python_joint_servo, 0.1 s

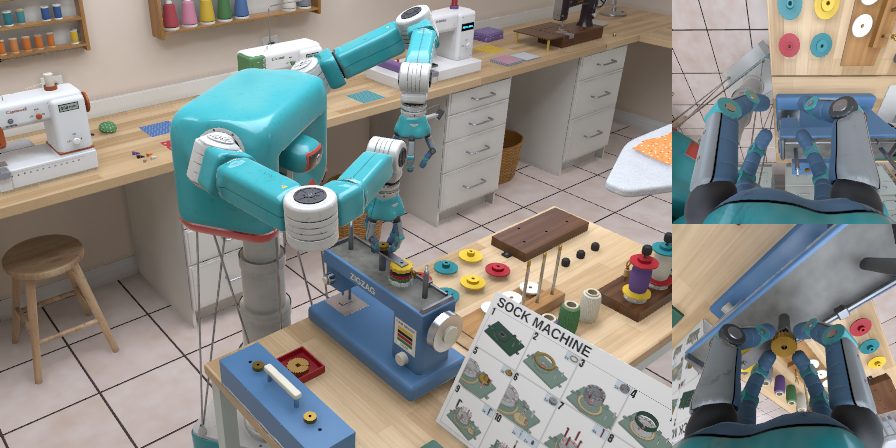R joints 79 51 -66 120 -89 92 -160, 372 -151 277, 0 0 -100, 43 91 0, 29, tips 0 -21 123, 22 0 123, 0 22 123, -22 0 123. L joints 110 50 -87 114 -67 79 94, 367 107 362, 0 0 -100, 98 19 1, 41, tips 0 27 123, 28 0 124, 0 -27 123, -28 0 123. Torso joints 505. Base. Camera 702 -1425 1058, -29 83 -49, 95 33 0
right.servo_j([1.371, 0.888, -1.160, 2.092, -1.554, 1.610, -2.798])
right.gripper.move(0.029)
right.move_thumb(0.000, -0.021, 0.123)
right.move_index(0.022, 0.000, 0.123)
right.move_middle(0.000, 0.022, 0.123)
right.move_ring(-0.022, 0.000, 0.123)
left.servo_j([1.924, 0.877, -1.515, 1.994, -1.176, 1.376, 1.641])
left.gripper.move(0.041)
left.move_thumb(0.000, 0.027, 0.123)
left.move_index(0.028, 0.000, 0.124)
left.move_middle(0.000, -0.027, 0.123)
left.move_ring(-0.028, 0.000, 0.123)
torso.move(0.505)
base.move(0.000, 0.000, 0.000)

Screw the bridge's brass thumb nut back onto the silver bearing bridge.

right.servo_j([1.370, 0.888, -1.161, 2.092, -1.554, 1.610, -2.754])
right.gripper.move(0.022)
right.move_thumb(0.000, -0.016, 0.123)
right.move_index(0.017, 0.000, 0.123)
right.move_middle(0.000, 0.018, 0.123)
right.move_ring(-0.016, 0.000, 0.123)
left.move_thumb(0.000, 0.028, 0.123)
